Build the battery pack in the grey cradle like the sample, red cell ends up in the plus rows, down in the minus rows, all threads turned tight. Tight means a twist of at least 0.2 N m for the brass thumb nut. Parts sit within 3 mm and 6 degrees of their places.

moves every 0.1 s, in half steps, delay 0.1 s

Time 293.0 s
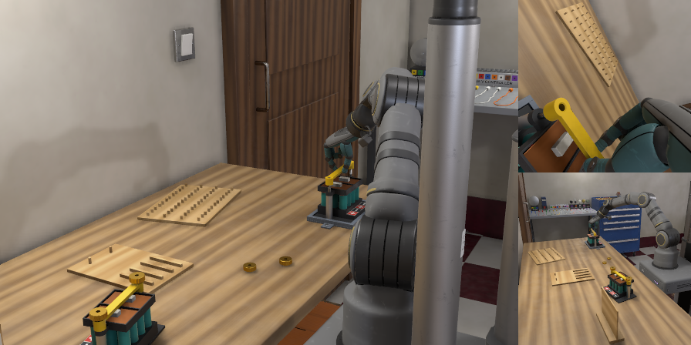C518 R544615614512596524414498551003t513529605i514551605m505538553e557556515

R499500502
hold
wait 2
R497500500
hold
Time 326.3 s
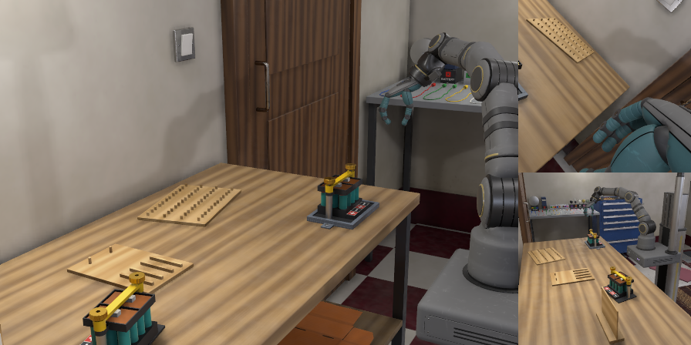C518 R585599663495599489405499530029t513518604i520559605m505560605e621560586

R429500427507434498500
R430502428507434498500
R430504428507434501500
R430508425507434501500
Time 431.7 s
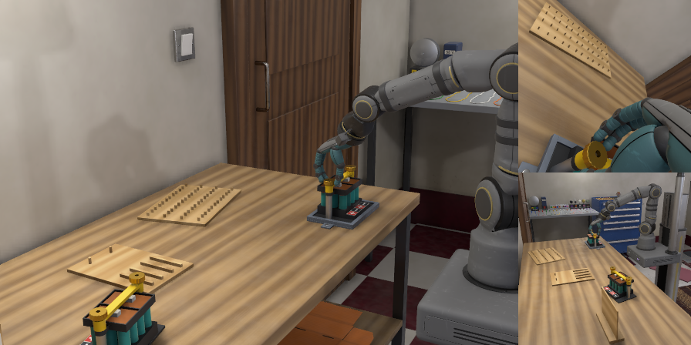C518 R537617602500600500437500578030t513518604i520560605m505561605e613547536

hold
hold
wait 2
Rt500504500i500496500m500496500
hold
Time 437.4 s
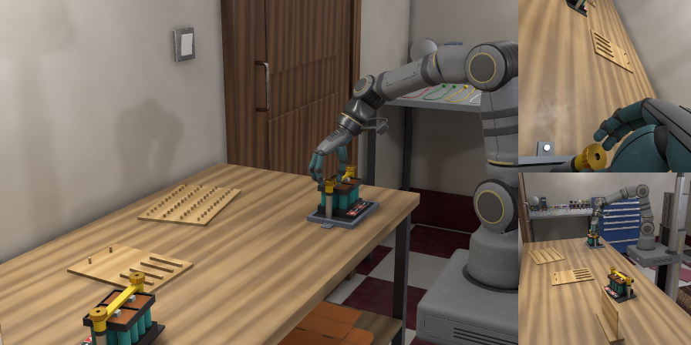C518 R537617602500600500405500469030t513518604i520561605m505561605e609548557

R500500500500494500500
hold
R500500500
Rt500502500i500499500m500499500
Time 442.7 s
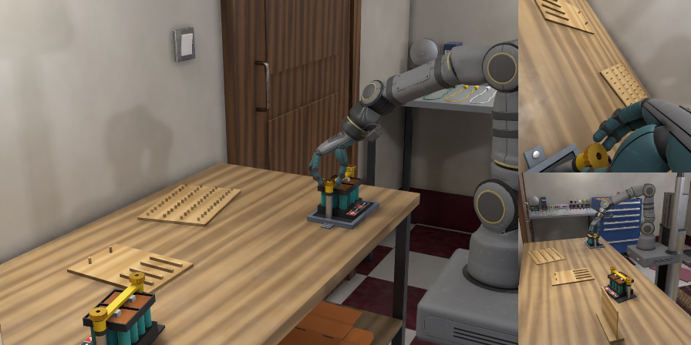C518 R537618602500600500401500516026t512520604i520558605m506559605e615546547

Rt500504500i500496500m500496500
R499500502t500499500i500496500m500496500
Rt501506499i499499500m500498500
Rt502519494i498493498m499492497
Rt504532486i498487495m499487493
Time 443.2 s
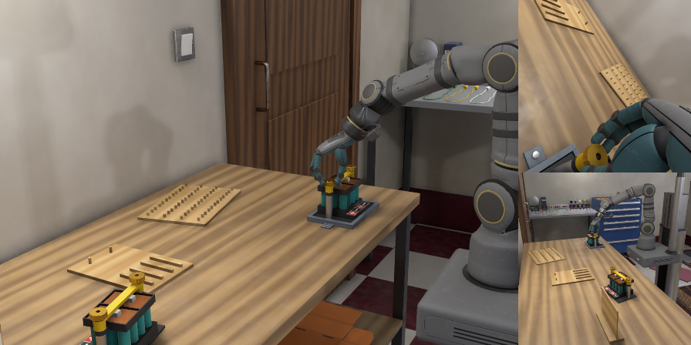C518 R537618602500600500401500516021t513522604i520555605m506556605e615546547

Rt504534484i498485494m499485492
R499500502500502500500t504533484i498484494m499484493
R499498502500512500500
R499498502500528500500
R499498502500546500500t503530486i497486495m501486494
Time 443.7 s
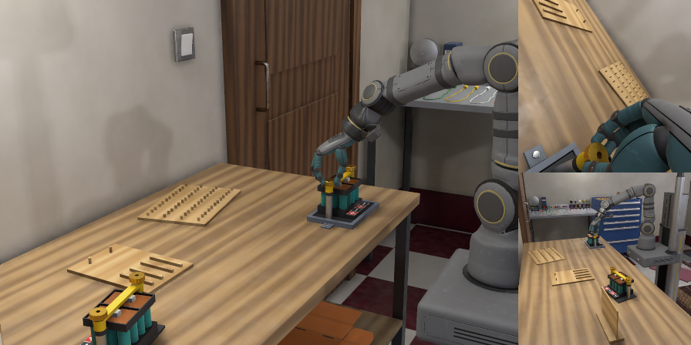C518 R537618602500600500402500518017t513525604i520554605m504554604e615546547

R499500502500560500500t503528488i497487496m501487495
R499500502500568500500t504525490i498488496m500488495
R497498503500570500500t505523491i498489496m499489495
R497498503500564500500t505520493i498491497m500490496
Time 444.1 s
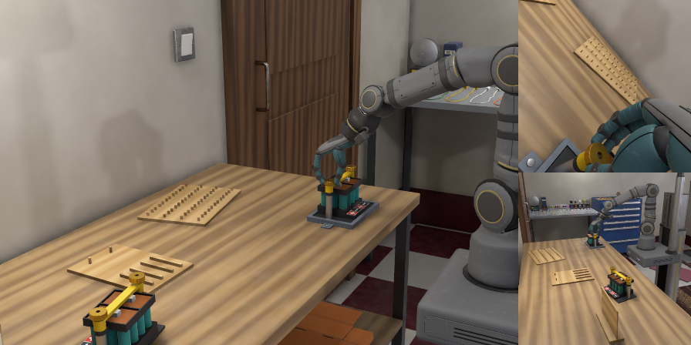C518 R537618602500600500412500547017t510525604i520554605m505555605e616546542

R499500504500554500500t506518494i498492498
R500500503500536500500t507518494i498493498m500491496
Rt508518494
Rt509518495m499491497
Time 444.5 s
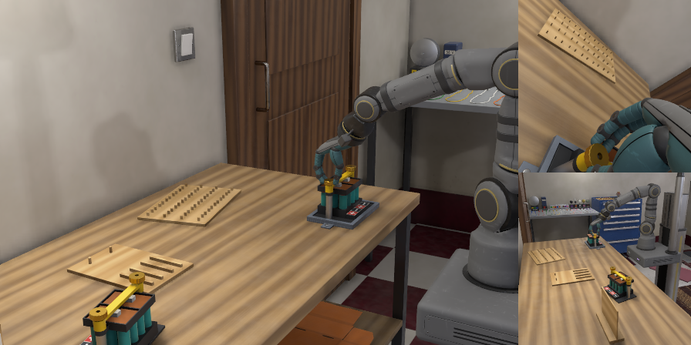C518 R537618602500600500433500574018t508524604i520553605m506556605e615546539

Rt509519494m499490497
R500498503500502500500t510521493i498492497m499489496
hold
hold
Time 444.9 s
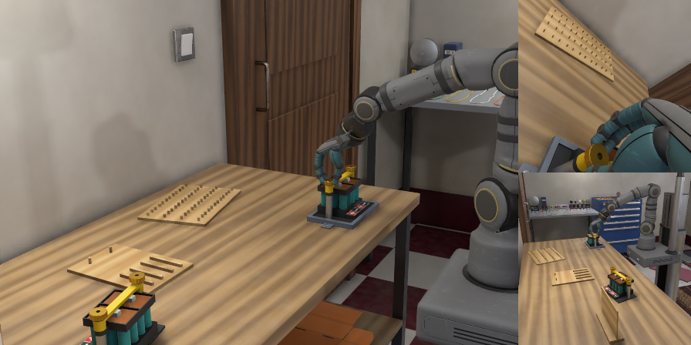C518 R537618602500600500434500575018t508524604i520553605m505556605e615546538

hold
R502500504500488500500t508517495i499493498m500491497
R502500504500474500500t503506499i499498499m500497499
R500500503500456500500t500499500i500501500m500501500
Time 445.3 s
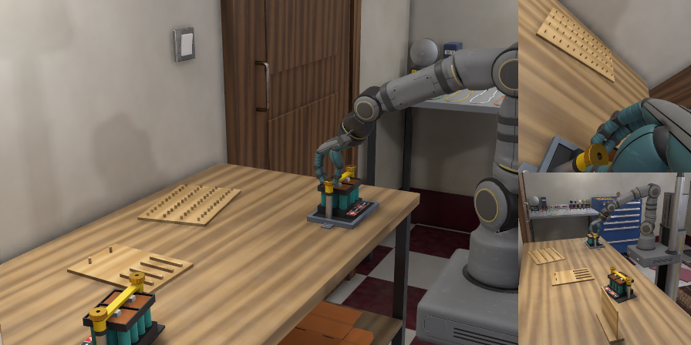C518 R537618602500600500431500573018t510524604i521553605m505556605e615546538

R500500503500444500500t499499500i500501500m500502500
R500500503500432500500t499499500i500502500m500502500
R500500503500430500500t499498500i500502500m500503500
R499500502500434500500t500495500i500505500m500505500
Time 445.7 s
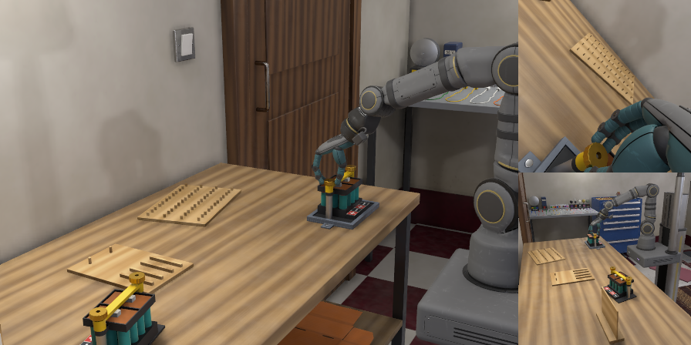C518 R537618602500600500414500550022t509522604i521556605m505557605e617546542

R499500502500444500500t502495500i500505500m500503500
R499500502500462500500t503497500i500503500
hold
R500500500i499501500
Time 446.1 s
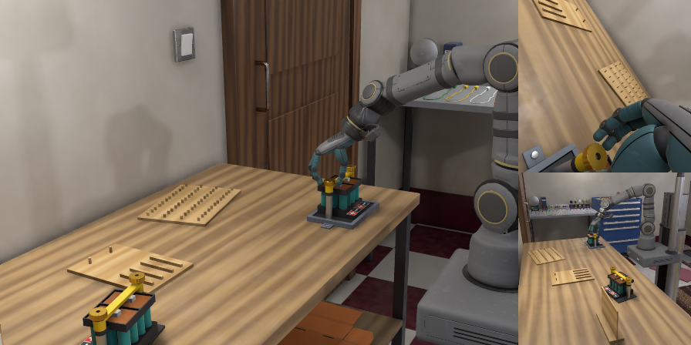C518 R537618602500600500401500516031t511517604i521560605m505561605e615546547

hold
Rt501500500
hold
R502500501
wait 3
Rt500503500i500499500m500497500
Rt500505500i500493500m500495500
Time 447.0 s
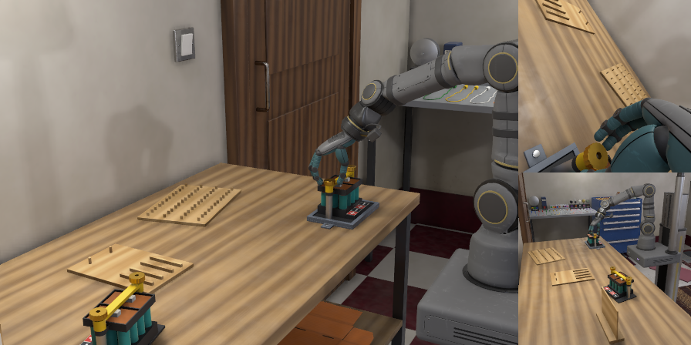C518 R537618602500600500401500515031t513517604i520561605m505561605e615546547

Rt500505500m500495500
Rt500505500i500496500m500495500
Rt500504500i500496500m500495500
Rt500506499i500498500m500497499
Rt502519494i499491498m500491496
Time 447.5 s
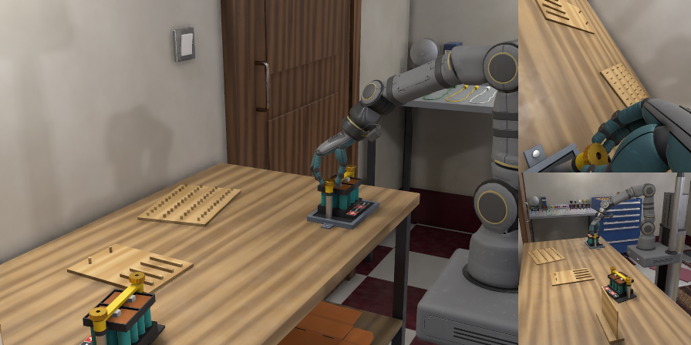C518 R537618602500600500401500515021t513522605i520555605m505556606e615546547

Rt503531487i498486495m499486493
R500500500500502500500t504531486i498485494m499485493
R500500500500514500500t504531486i498484494m499484493
R499498502500528500500
R499498502500548500500t504529487i497486495
R499498502500562500500t505526489i497487496m500486494
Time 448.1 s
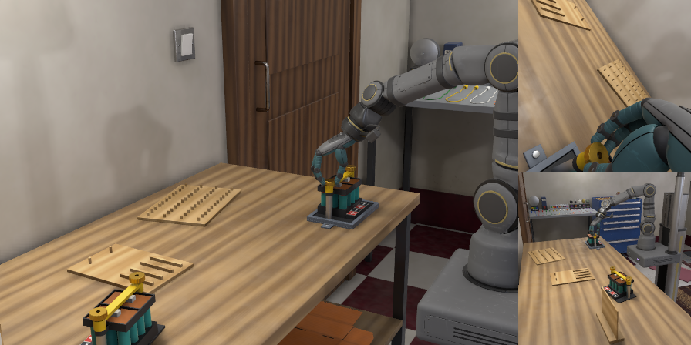C518 R537618602500600500402500520017t512525604i521554605m505555605e616546546

R500500503500568500500t506523491i497489496m500487495
R500500503500568500500t508521493i498490497m500488496e496502465
R502500504499564502500t509518494i498492497m500489496
R502500504500556500500t507517495i499493498m499490496
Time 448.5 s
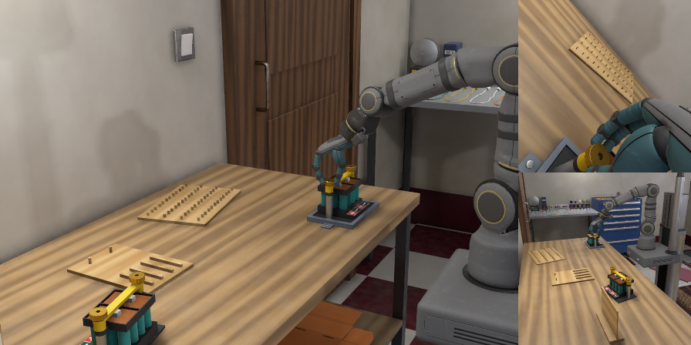C518 R537618602500600500415500552018t508524604i520553605m505556606e617546541

R502500504500536500500t506515495i499494498
R500500503500518500500
Rt507516495i498493498m500490496
Rt507520493i498491497m500488495
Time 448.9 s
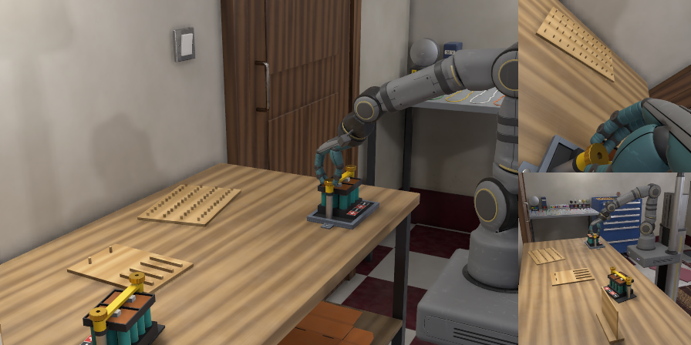C518 R537618602500600500434500575018t511524604i521553605m505556605e615546538

Rt508523491i497489496m500487494
Rt506518494i498492497m499490496
Rt502506499i499497499m500497499
Rt500499500i500501500m500501500
Rt500499500i500502500m500502500
Rt501498500i500502500m500502500
Rt501498500i500502500m500502500
Rt501495500i500505500m500504500
Rt501496500i499506500
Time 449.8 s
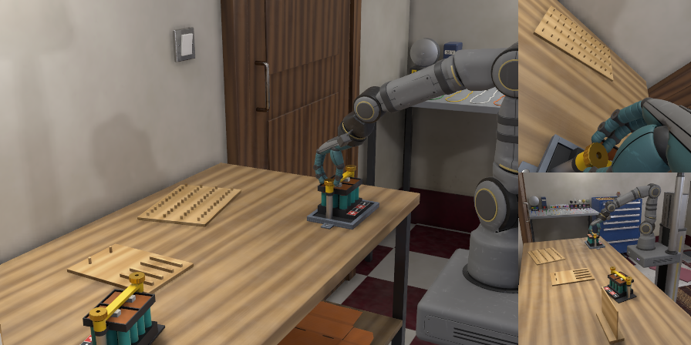C518 R537618602500600500434500575023t510521604i521556605m505558605e615546538

Rt502497500i499504500
hold
R500496500
R500482500
R504464498
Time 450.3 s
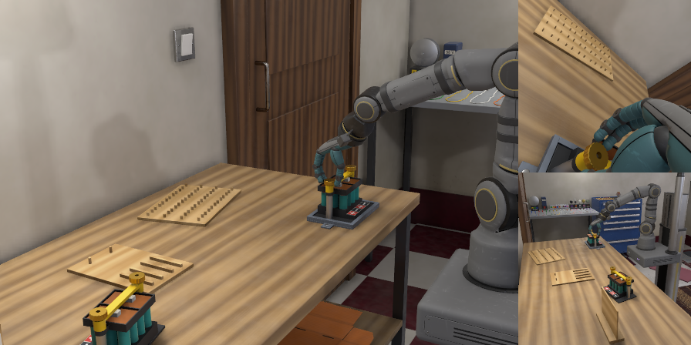C518 R537618602500600500434500575031t512517604i520561605m505561605e615546538

R516444490
R531430482
R542422473
R546422471
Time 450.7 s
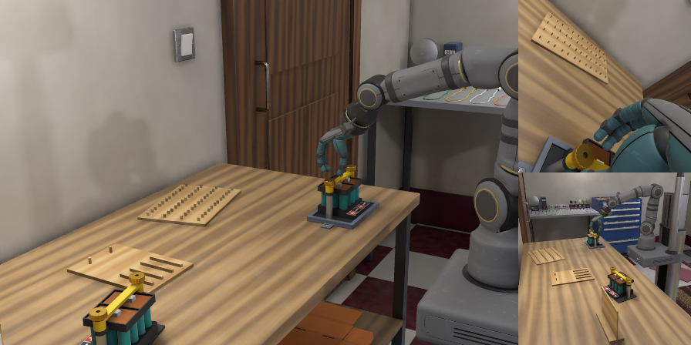C518 R540609600500600500434500575031t512517604i520561605m505561605e618547533

R540432476
R531448482
R516470490
hold
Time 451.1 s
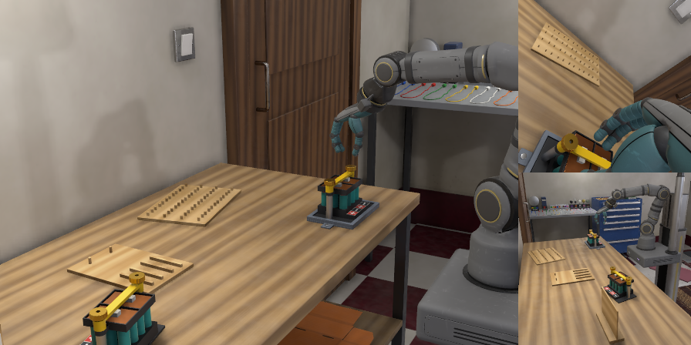C518 R547597596500600500434499575031t512517604i520561605m505561605e624550525

hold
hold
hold
hold
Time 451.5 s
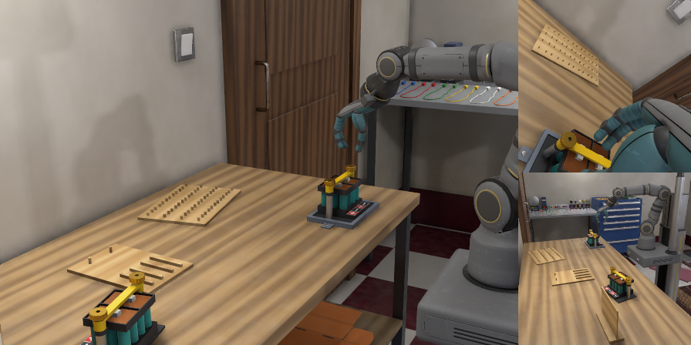C518 R548596595500600500434500575031t512517604i520561605m505561605e625550524

hold
hold
hold
hold
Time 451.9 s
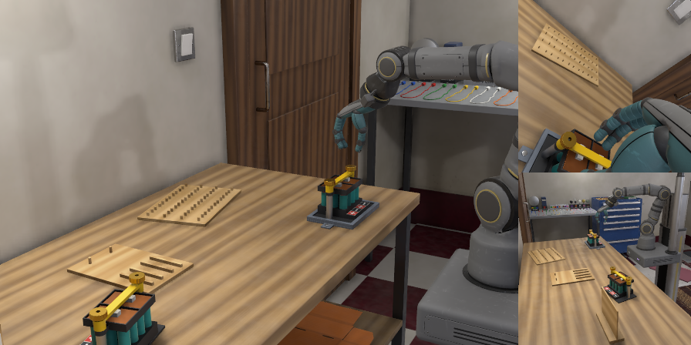C518 R548596595500600500434500575031t512517604i520561605m505561605e624550524

hold
hold
hold
hold
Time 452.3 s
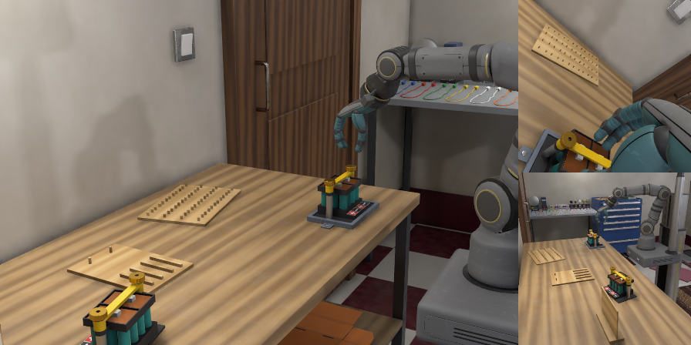C518 R548596595500600500434500575031t512517604i520561605m505561605e624550524

done
